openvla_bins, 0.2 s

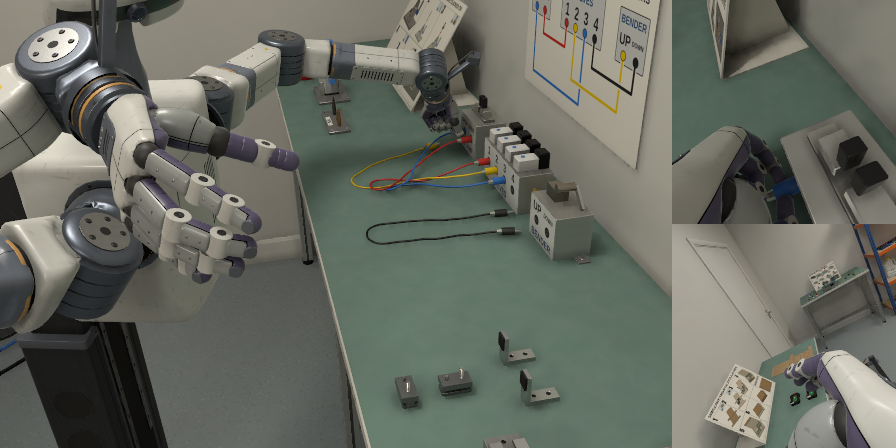R -50 -23 508, 94 33 -2, -17 44 -88, 96, tips 15 -12 123, 21 106 124, 4 106 125, -13 107 122, -28 104 102. L 287 -204 1713, 45 82 34, 14 31 -94, 3, tips 17 -35 106, 18 -60 108, 6 -45 63, -10 -42 56, -22 -42 51. Base. Camera 734, -7 -86 -50

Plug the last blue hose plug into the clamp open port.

128 128 128 128 128 128 255 128 128 128 128 128 128 128 128 128 128 128 128 128 128 128 128 128 128 128 128 128 17 128 130 129 128 126 128 128 128 128 128 128 128 128 128 128 128 128 128
